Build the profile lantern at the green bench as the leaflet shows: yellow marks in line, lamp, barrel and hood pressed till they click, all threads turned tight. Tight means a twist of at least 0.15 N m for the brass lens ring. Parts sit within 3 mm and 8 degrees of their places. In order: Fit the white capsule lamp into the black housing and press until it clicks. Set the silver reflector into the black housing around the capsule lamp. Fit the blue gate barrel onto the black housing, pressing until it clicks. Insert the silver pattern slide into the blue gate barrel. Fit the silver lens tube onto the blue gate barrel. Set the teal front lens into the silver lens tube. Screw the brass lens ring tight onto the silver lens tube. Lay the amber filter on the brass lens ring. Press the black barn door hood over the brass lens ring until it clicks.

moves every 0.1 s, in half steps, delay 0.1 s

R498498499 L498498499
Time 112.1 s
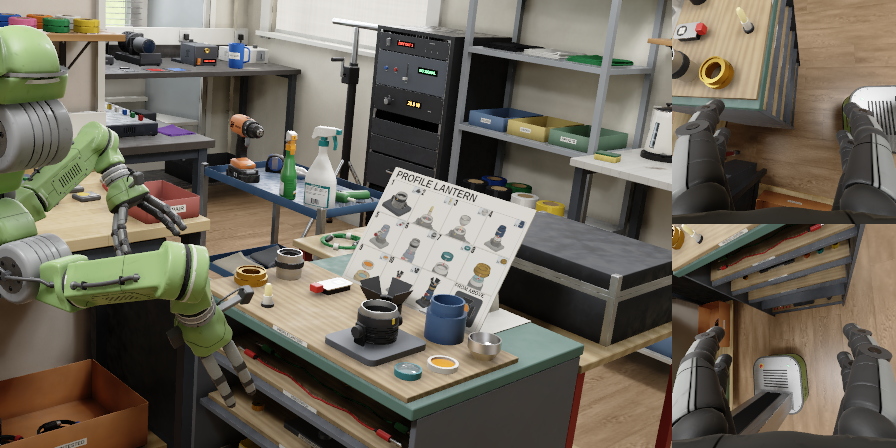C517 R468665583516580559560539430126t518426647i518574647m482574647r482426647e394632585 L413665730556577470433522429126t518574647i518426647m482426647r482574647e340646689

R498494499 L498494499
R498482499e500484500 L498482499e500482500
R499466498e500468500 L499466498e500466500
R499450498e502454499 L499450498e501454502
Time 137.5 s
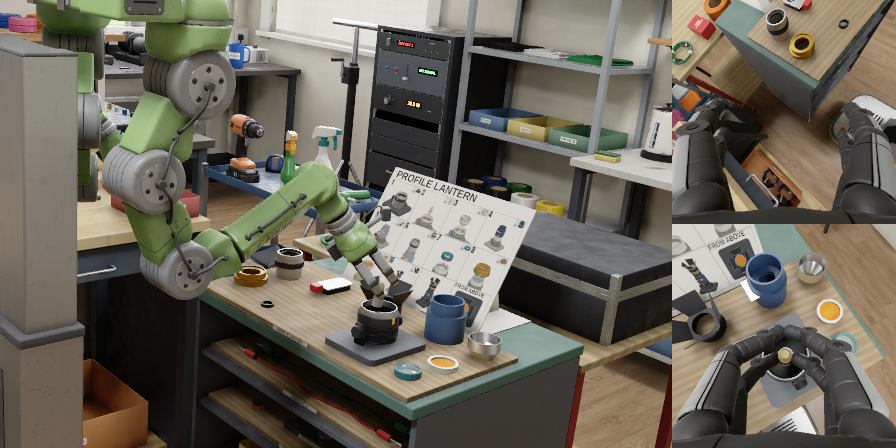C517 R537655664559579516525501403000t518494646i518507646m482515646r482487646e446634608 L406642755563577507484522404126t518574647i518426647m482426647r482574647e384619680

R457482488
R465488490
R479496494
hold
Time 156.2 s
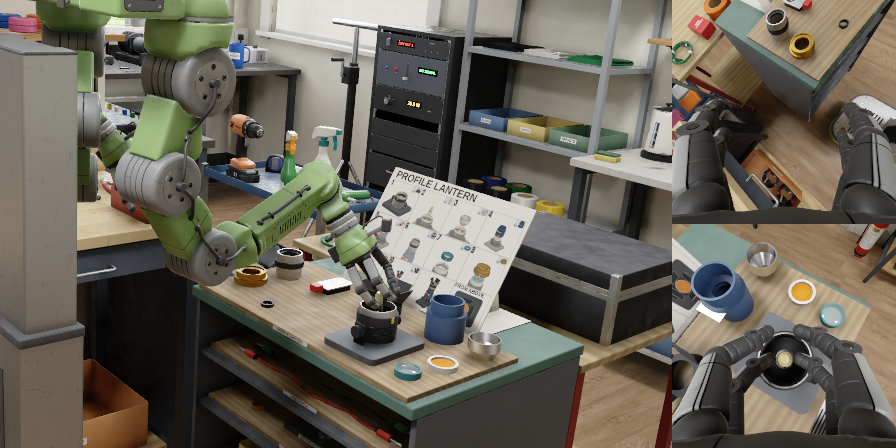C517 R540662663558580483473499404018t518483647i518517647m482517647r482483647e455632618 L406642755563577507484522404126t518574647i518426647m482426647r482574647e384619680

Rt500505500i500494500m500495500r500505500
Rt500505500i500494500m500494500r500505500
Rt500505500i500493500m500500499r500500499
Rt500505500i500493499m500500499r500500499
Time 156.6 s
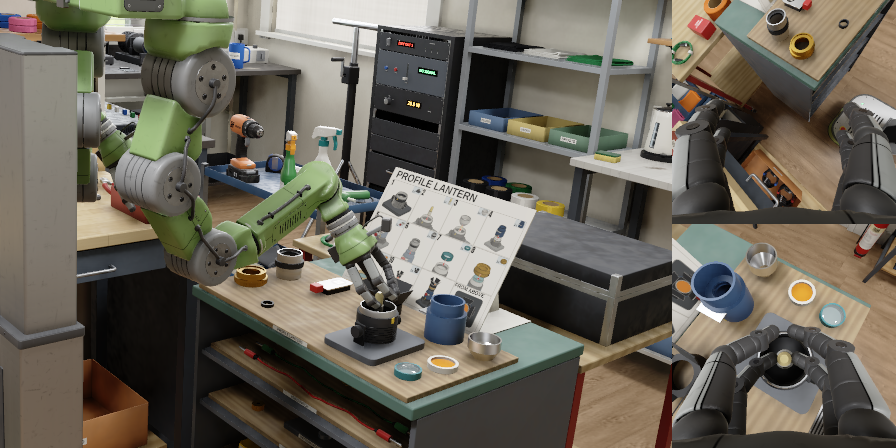C517 R540662663558580483473499404005t518489647i518510647m482515648r482485647e455632618 L406642755563577507484522404126t518574647i518426647m482426647r482574647e384619680

Rt500505500i500494499
Rt500505500
Rt500503498i500494497m500493498r500506498
Rt500502498
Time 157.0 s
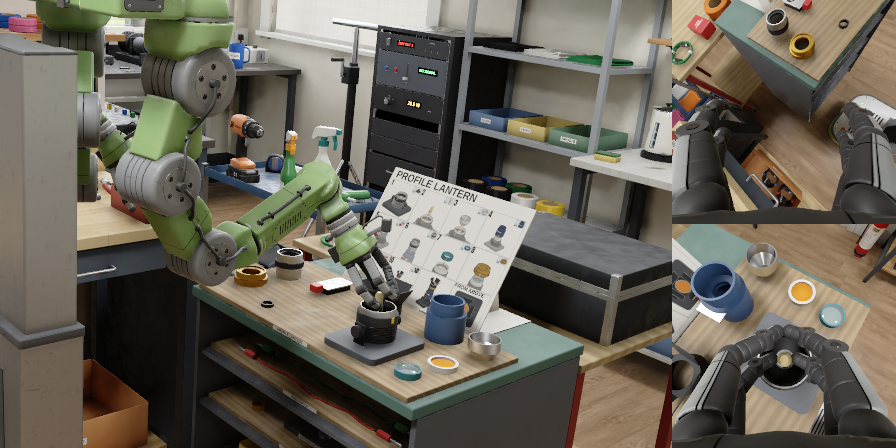C517 R540662663558580483473499404000t518493647i518506647m482515647r482485647e455632618 L406642755563577507484522404126t518574647i518426647m482426647r482574647e384619680

Rt500503498i500493497m500492498r500507498
hold
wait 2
R499510498
R499522498
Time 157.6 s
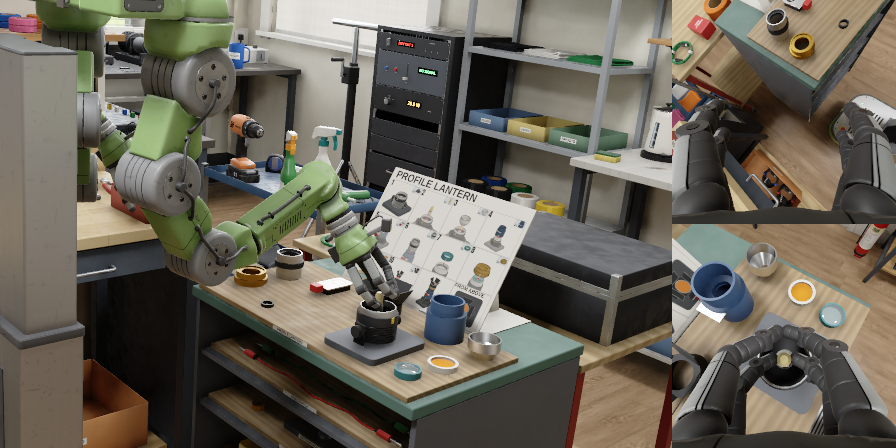C517 R540662663558580483473499404000t518493646i518505646m482514647r482485646e455632617 L406642755563577507484522404126t518574647i518426647m482426647r482574647e384619680

R499530498
R501538498
R501536498t500503499i500495498
R501526498
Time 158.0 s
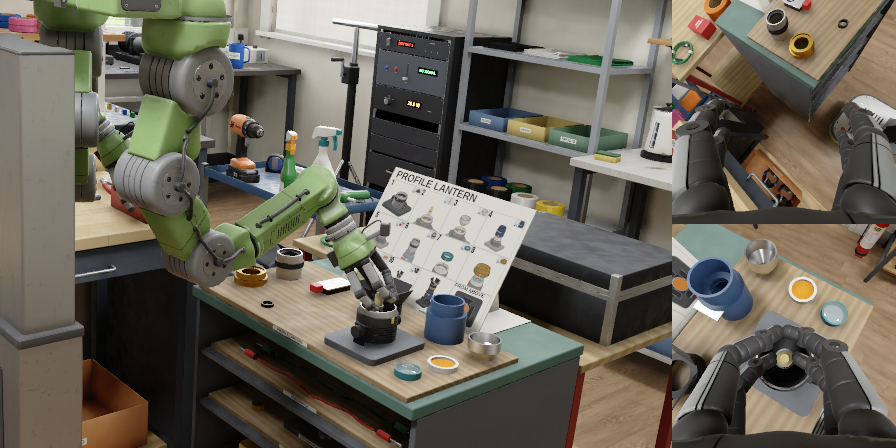C517 R540664664559579484473500404000t518493646i518505646m482516647r482486646e455632617 L406642755563577507484522404126t518574647i518426647m482426647r482574647e384619680

hold
hold
hold
R500516494
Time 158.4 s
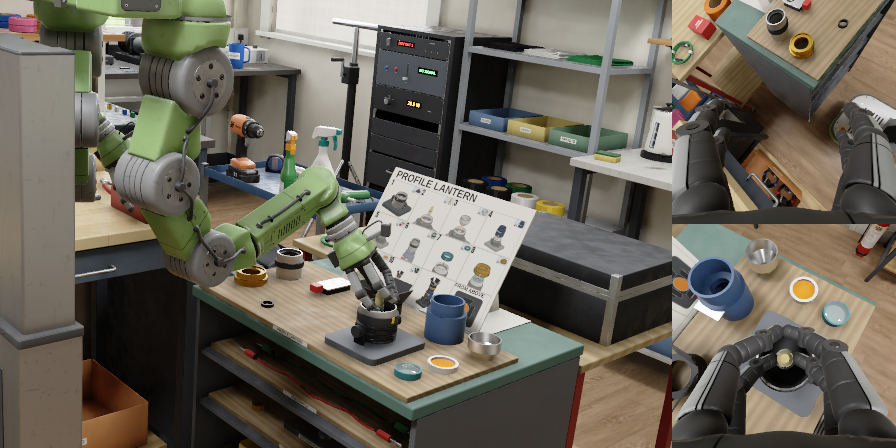C517 R540664664558580484473500404000t518493647i518505646m482516647r482486646e455632618 L406642755563577507484522404126t518574647i518426647m482426647r482574647e384619680

R498506494
R499498496
R499492498t500502498
R499492498
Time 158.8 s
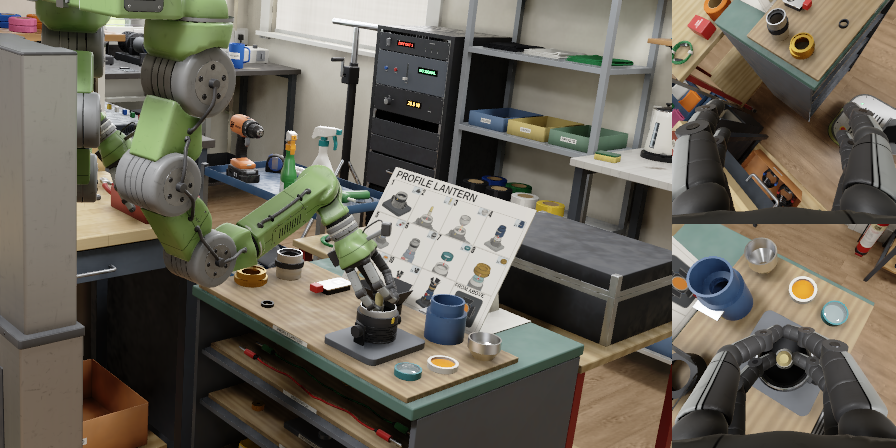C517 R540664664557580483473499404000t518493647i518505646m482516647r482484647e455632617 L406642755563577507484522404126t518574647i518426647m482426647r482574647e384619680

Rr500508498
R497496497i500496498
Rt500503499
R499498498
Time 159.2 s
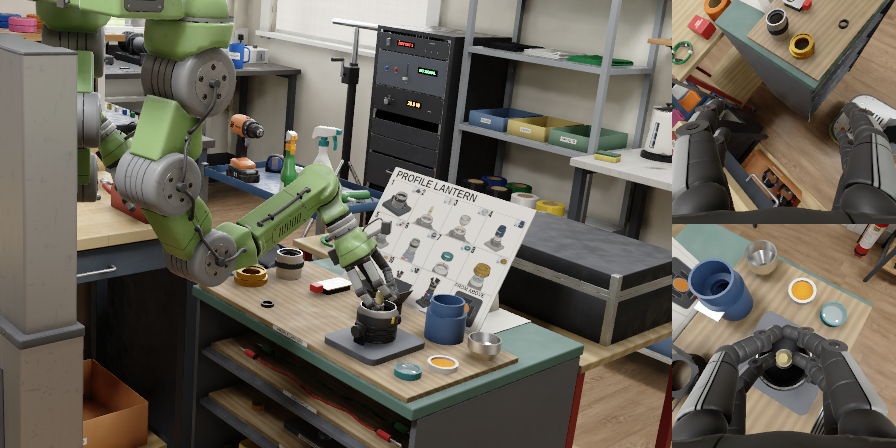C517 R539663663558580483473499404000t518492646i518505646m482515647r482484647e455632617 L406642755563577507484522404126t518574647i518426647m482426647r482574647e384619680

hold
R499500498
R499502498
Rt500500499i500499499m500493498r500507498
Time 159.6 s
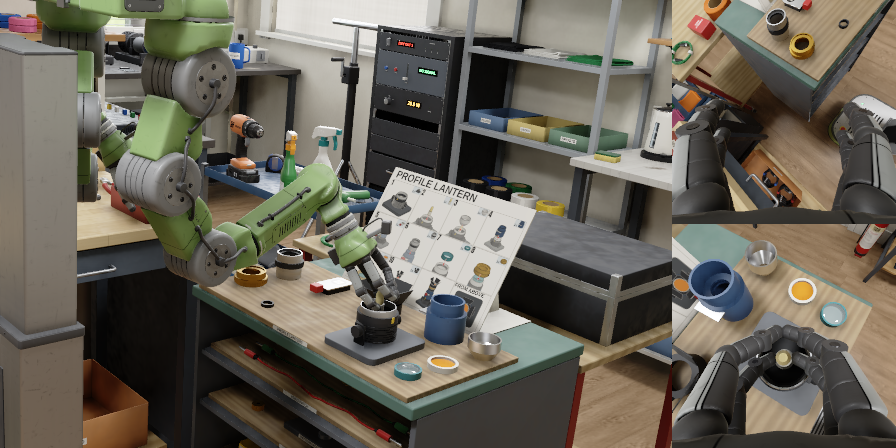C517 R540663664558580483473499404000t518492646i518505646m482515647r482484647e455632617 L406642755563577507484522404126t518574647i518426647m482426647r482574647e384619680

Rt500494500i500507500m500499499r500501499
Rt500487500i500516500m500504499r500496499
R499500498t500486501i500517501m500506499r500495499
Rt500491501m500506500r500495500
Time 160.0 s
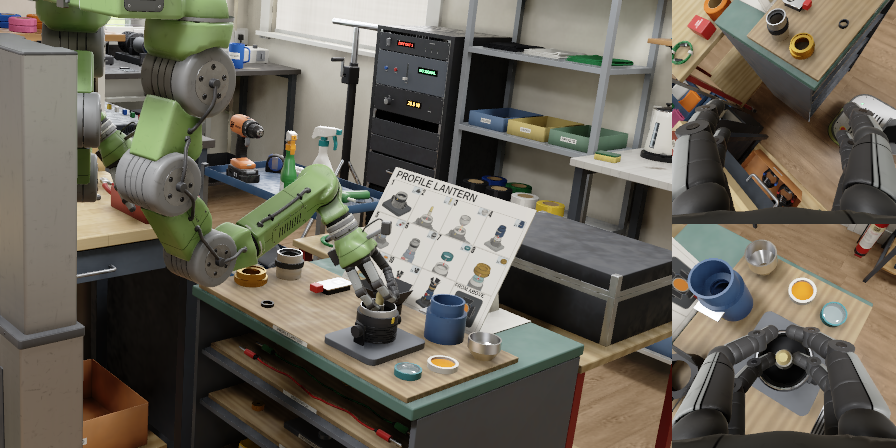C517 R540664664558580483473499404020t518481646i518516646m482518647r482481646e455632617 L406642755563577507484522404126t518574647i518426647m482426647r482574647e384619680

Rm500504500r500497500
Ri500502500
Rm500501500
R498490499t500501500i500499500r500498500
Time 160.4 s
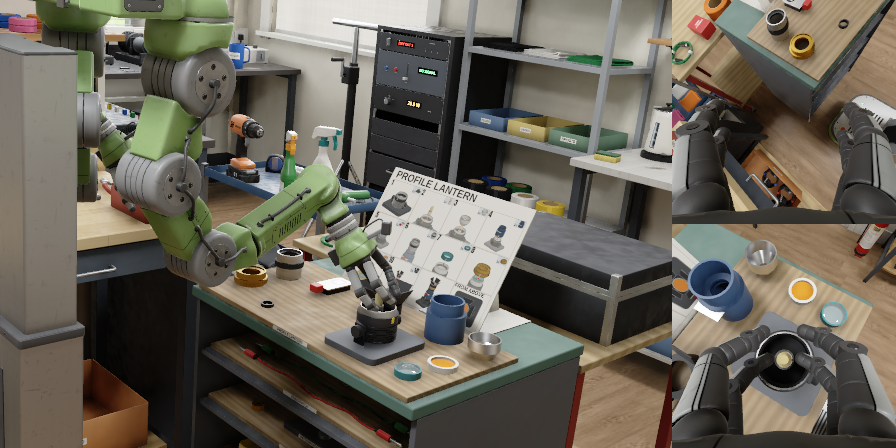C517 R540664664558580483473499404029t518478647i518522647m482521646r482479646e455632617 L406642755563577507484522404126t518574647i518426647m482426647r482574647e384619680

R498474499
R499460498502500501500r500499500
R501456498504500507500
R501462498504500511500
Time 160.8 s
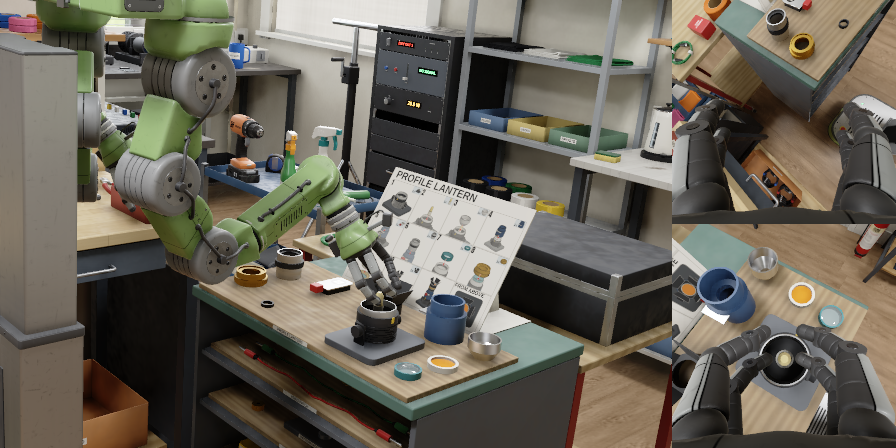C517 R540658664557581484473500404027t518479647i518521647m482521646r482478646e455631618 L406642755563577507484522404126t518574647i518426647m482426647r482574647e384619680

R499474498504500511500r500501500
R499486498503500510500
hold
R500496500
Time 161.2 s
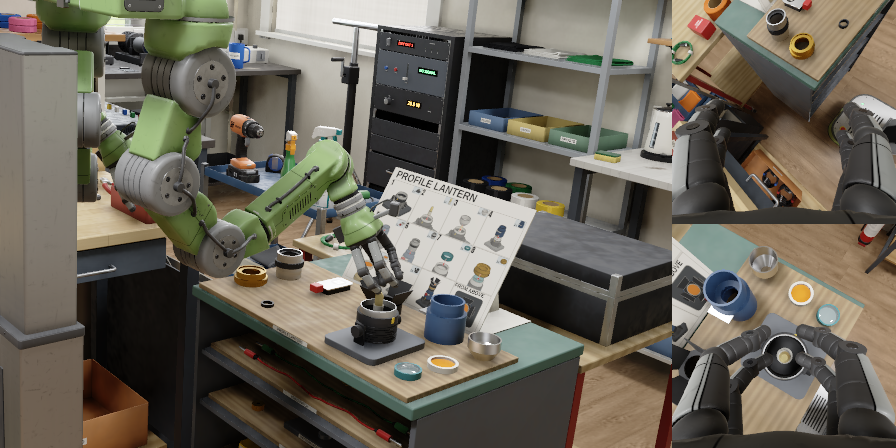C517 R540654664551585486473500404027t518479647i518521647m482521646r482479646e458628620 L406642755563577507484522404126t518574647i518426647m482426647r482574647e384619680

Rt500501500i500499500
Rt500506500i500495500m500495500r500504500
hold
Rt500506500i500495500m500495500r500504500
